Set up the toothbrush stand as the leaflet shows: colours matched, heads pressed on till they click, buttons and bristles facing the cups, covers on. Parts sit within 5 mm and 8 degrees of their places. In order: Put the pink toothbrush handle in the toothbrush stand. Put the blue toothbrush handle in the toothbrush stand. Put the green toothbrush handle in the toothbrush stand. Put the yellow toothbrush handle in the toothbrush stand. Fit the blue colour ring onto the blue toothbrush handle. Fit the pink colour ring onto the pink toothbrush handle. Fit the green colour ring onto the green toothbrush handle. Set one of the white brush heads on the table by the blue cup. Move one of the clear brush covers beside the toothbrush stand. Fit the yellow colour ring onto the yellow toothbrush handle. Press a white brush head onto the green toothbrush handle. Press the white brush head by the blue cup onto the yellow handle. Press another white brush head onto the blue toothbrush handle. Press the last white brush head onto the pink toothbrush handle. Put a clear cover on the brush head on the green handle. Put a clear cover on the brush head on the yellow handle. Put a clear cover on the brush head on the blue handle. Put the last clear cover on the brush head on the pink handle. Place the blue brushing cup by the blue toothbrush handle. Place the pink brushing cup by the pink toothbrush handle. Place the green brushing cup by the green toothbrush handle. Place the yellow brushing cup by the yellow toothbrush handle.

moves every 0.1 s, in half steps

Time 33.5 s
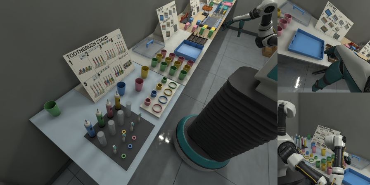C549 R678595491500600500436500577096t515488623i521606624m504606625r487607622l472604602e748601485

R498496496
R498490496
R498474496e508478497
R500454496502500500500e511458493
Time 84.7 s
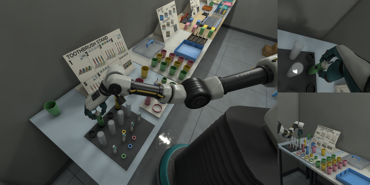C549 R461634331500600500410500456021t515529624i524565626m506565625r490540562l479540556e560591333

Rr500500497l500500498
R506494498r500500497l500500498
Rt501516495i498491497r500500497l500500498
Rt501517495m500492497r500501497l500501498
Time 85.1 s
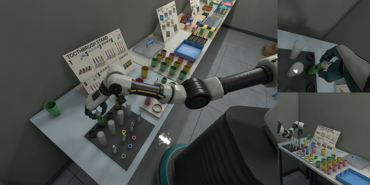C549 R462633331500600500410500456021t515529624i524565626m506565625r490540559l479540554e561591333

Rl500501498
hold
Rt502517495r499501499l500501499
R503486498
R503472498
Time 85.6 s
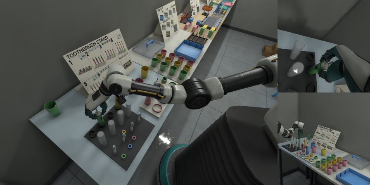C549 R462634331500600500410500456020t515529624i524564625m506564625r490541557l478541551e561592333

R503454500r500502499
R505442506
R508442531500498500500
R515450564
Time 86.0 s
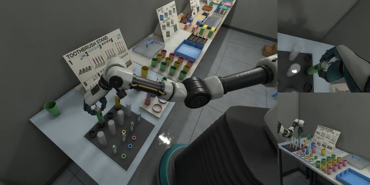C549 R462625332500600500410500456020t515529624i524564625m506565625r490543556l478542551e560590334

R520466595500496500500
R525480608498496501500
R530490612498494501500
R536494610500494500500
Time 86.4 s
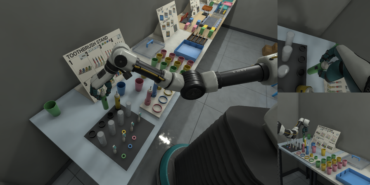C549 R466621352499600500412499453020t515529624i524564625m506564625r490543556l478542551e561592346

R549494601500494500500
R565494589500494500500
R584494575
R599496561500494500500
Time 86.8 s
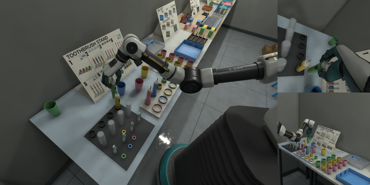C549 R477620369499600500413499450020t515529624i524564625m506564625r490543556l478542551e568599359

R611498543
R617496528498494501500
R621496516
R619496510499494498500
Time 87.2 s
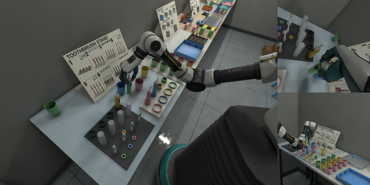C549 R498620376498600500415498447020t515529624i524564625m506564625r490543556l478542551e585611373

R604498503
R583498501499496498500
R555498497
R528496497m499491496
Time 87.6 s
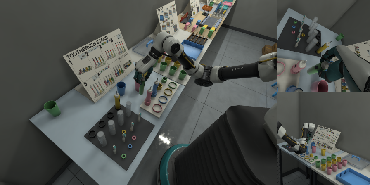C549 R514620377498600500416498445020t515529624i524564625m506564625r490543556l478542551e601614386

hold
hold
hold
hold
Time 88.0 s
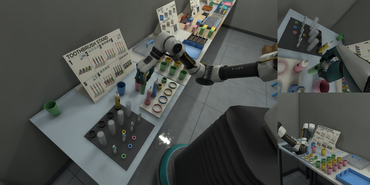C549 R515620377499600499416498445020t515529624i523564625m505564624r490543556l478542551e602613387

hold
B499498495
B497493480
B494487462
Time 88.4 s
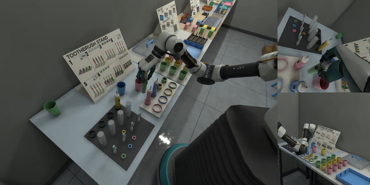C549 R519620382499600499414499448020t515529624i523564625m505564624r490543556l478542551e605613389

B491483450
B490482448
B492486458
B496492475
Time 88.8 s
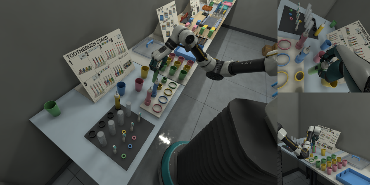C549 R537620405498600499408498460020t515529624i523564625m505564624r490543556l478542551e623613399

hold
hold
hold
hold
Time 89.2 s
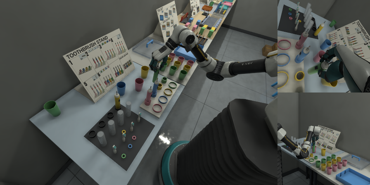C549 R536620404499600499408498460020t515529624i523564625m505564624r490543556l478542551e624613399

hold
hold
hold
hold
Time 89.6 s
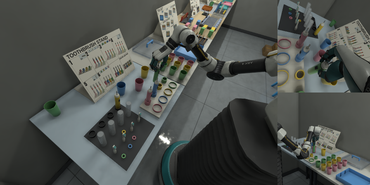C549 R536620404498600499408498460020t515529624i523564625m505564624r490543556l478542551e624613399

hold
hold
hold
R517492508
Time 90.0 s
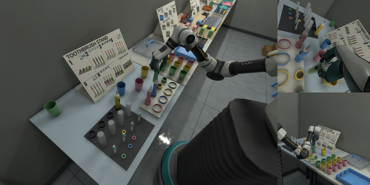C549 R536620404498600499408498460020t515529624i523564625m505564624r490543556l478542551e624613399

R534486519500498500500
R557480533
R571480541499496499500
R574484541499496499500
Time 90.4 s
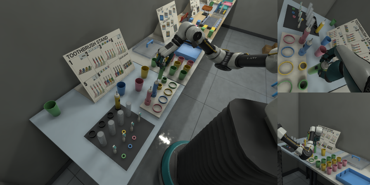C549 R547618411499600499409499459020t515529624i523564625m505564624r490543556l478542551e638604411

R567492537497496500500
R554502527
R536514518
R519522510500498500500
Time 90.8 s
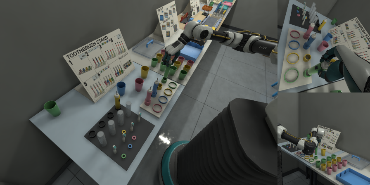C549 R556619416499600498410498457020t515529624i523564625m505564624r490543556l478542551e656580424

R506516503
Rt501517496i499492498
hold
hold
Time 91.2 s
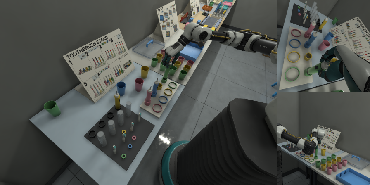C549 R556621416499600498410498457020t514529625i524564625m505564624r490543556l478542551e658579425

hold
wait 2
R497498497
hold
hold
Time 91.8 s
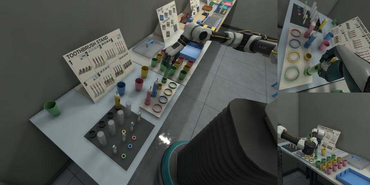C549 R556621416499600498410498457020t514529625i524564625m505564624r490543556l478542551e657580424

hold
hold
R500498497
R499502496
R499506496
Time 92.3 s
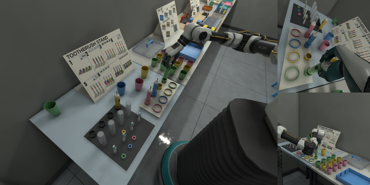C549 R556621416499600498410498457020t514529625i524564625m505564624r490543556l478542551e657581424

R500508497
R500510497
R500510497
R500510497
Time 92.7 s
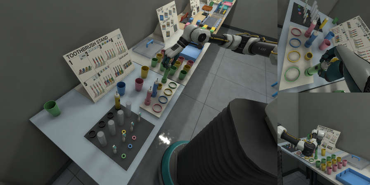C549 R556624416499600498410498457020t514529625i524564625m505564624r490543556l478542551e657583423

R499508499
R500510497
R500510497
R500510497
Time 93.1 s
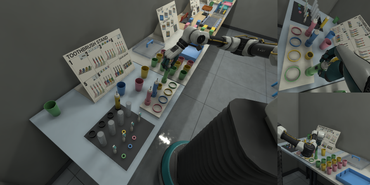C549 R556626416499600498410498457020t514529625i524564625m505564624r490543556l478542551e657586422

R500510497
R500510497
R500510497
R499510499
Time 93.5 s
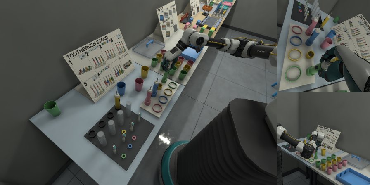C549 R556629416499600498410498457020t514529625i524564625m505564624r490543556l478542551e657588421

R499508499
R500508497
R500506497
hold
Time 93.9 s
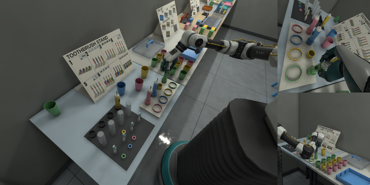C549 R556631416499600498410498457020t514529625i524564625m505564624r490543556l478542551e656591420

hold
hold
R500498497t500509498i500496499m500496499
Rt500501500i500499500m500499500
Rt500498500i500502500m500502500
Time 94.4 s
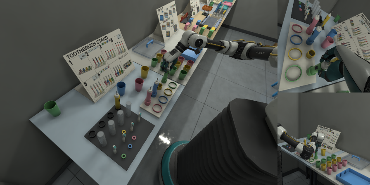C549 R556631416499600498410498457022t514528625i524565626m505565625r490543556l478542551e656591420

Rt500496500i500504500m500504500
Rt500491500i500510500m500510500r500499502l500499501
Rt501492499i500508500m500510500r500500504l500500503
Rt501495499m501505500r500499503l500498505
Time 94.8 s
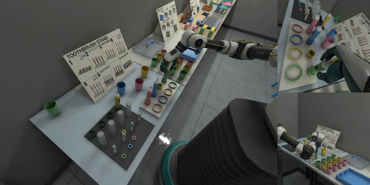C549 R556631416499600498410498457038t514520625i524573626m505574625r490542558l478541552e656591420

Rt501499500i500501500m501500501r500498506l500499503
R500488497t500498500i500502500m501502500r500498505l501498504
R500472497t500498500m500502500r500499505
R499448499i500502500r500500502l501499503
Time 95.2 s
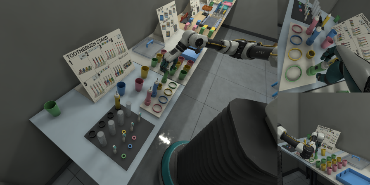C549 R556630416499600498410498457043t515518624i524576626m507576625r490540564l479539558e657589421

R499424499r500500502
R488416489
R471422475
R451440458499500499500
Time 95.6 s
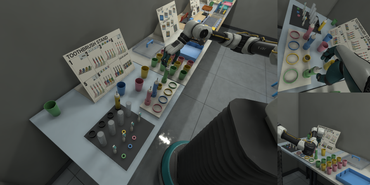C549 R554616415499600498410498457045t515517624i524577626m506577625r490540566l479539559e653585423

R437458450
R427470443
R421480438501498499500
R414484431
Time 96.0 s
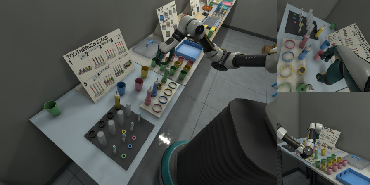C549 R541610406499600498410498457045t515517624i524577626m506577625r490540566l479539559e628606408

R408488425
R405490423
R405490423503498500500
R407490424
